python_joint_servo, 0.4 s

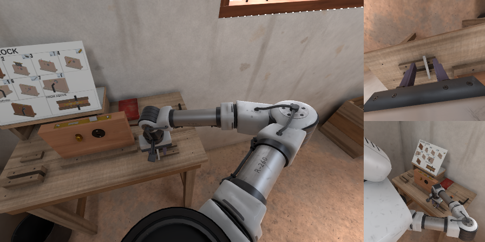R joints 55 97 -100 131 -96 76 -113, 616 60 69, 9 1 -100, -17 98 0, 42. Torso joints 690. Base. Camera 250 -7 642, 68 -6 -73, -9 -100 0
arm.servo_j([0.961, 1.696, -1.749, 2.286, -1.677, 1.322, -1.980])
arm.gripper.move(0.042)
torso.move(0.690)
base.move(0.000, 0.000, 0.000)

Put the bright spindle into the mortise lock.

arm.servo_j([0.944, 1.668, -1.803, 2.267, -1.732, 1.299, -1.975])
arm.gripper.move(0.028)
